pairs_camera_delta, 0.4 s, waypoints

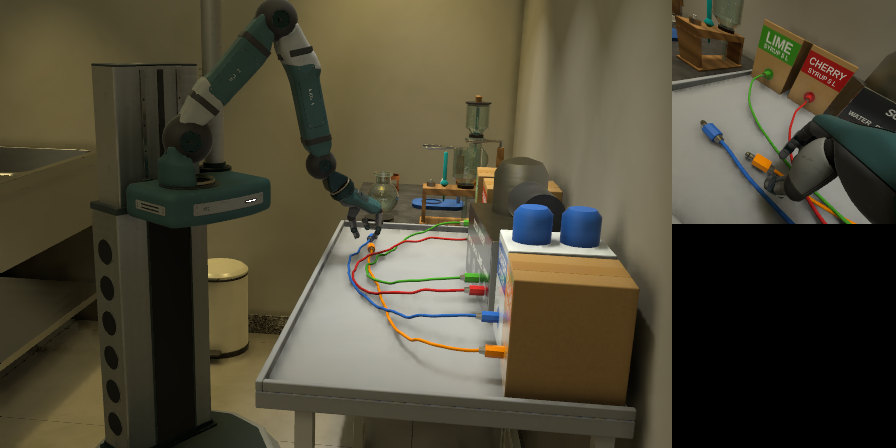R 78 26 1917, 0 86 51, 100 2 -4, 18, tips 16 23 124, 15 70 126, 7 44 74. Base. Camera 540, 2 -97 -24

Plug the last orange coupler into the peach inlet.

position x=+16 y=+34 z=+34 rotation rx=+1.9 ry=+0.1 rz=+0.6 grip=-1 thumb thumb_x=+0 thumb_y=+0 thumb_z=+0 index index_x=+1 index_y=+0 index_z=+0 middle middle_x=+0 middle_y=+0 middle_z=+0
